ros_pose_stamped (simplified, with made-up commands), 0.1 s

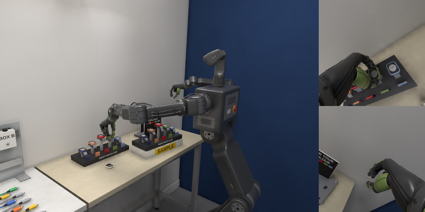R 538 -310 287, 38 0 -93, 93 0 38, 16, tips 15 31 125, 24 62 125, 6 62 125, -10 40 66, -22 39 59. L 584 345 111, 0 -8 -100, -100 1 0, 40, tips 15 -18 125, 24 -73 125, 7 -74 125, -10 -43 56, -22 -42 51. Base. Camera -523 1310 657, 58 -78 -23, -80 -60 3
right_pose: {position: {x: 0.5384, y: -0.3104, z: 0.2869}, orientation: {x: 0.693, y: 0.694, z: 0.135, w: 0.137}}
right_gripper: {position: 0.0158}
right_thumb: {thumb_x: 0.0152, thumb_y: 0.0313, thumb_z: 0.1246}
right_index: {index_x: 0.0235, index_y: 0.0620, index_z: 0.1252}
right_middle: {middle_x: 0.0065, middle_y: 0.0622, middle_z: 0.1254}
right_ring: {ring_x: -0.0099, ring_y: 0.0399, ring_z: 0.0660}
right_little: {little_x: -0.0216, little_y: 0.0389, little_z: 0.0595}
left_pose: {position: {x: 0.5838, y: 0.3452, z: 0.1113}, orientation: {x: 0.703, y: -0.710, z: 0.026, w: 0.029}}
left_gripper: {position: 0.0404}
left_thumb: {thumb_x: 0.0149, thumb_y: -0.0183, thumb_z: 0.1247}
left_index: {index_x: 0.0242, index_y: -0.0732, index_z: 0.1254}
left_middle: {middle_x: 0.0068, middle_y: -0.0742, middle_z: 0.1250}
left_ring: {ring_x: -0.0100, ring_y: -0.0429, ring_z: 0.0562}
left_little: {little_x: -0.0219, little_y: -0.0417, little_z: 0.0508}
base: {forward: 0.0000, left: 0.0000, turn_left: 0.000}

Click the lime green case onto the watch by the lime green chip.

right_pose: {position: {x: 0.5385, y: -0.3104, z: 0.2868}, orientation: {x: 0.693, y: 0.694, z: 0.136, w: 0.136}}
right_gripper: {position: 0.0161}
right_thumb: {thumb_x: 0.0153, thumb_y: 0.0312, thumb_z: 0.1246}
right_index: {index_x: 0.0235, index_y: 0.0615, index_z: 0.1251}
right_middle: {middle_x: 0.0065, middle_y: 0.0623, middle_z: 0.1255}
right_ring: {ring_x: -0.0099, ring_y: 0.0399, ring_z: 0.0659}
right_little: {little_x: -0.0214, little_y: 0.0388, little_z: 0.0595}
left_pose: {position: {x: 0.5839, y: 0.3451, z: 0.1102}, orientation: {x: 0.703, y: -0.710, z: 0.026, w: 0.029}}
left_gripper: {position: 0.0257}
left_thumb: {thumb_x: 0.0166, thumb_y: -0.0387, thumb_z: 0.1201}
left_index: {index_x: 0.0228, index_y: -0.0631, index_z: 0.1233}
left_middle: {middle_x: 0.0061, middle_y: -0.0655, middle_z: 0.1227}
left_ring: {ring_x: -0.0102, ring_y: -0.0428, ring_z: 0.0560}
left_little: {little_x: -0.0213, little_y: -0.0413, little_z: 0.0510}
base: {forward: 0.0000, left: 0.0002, turn_left: 0.000}
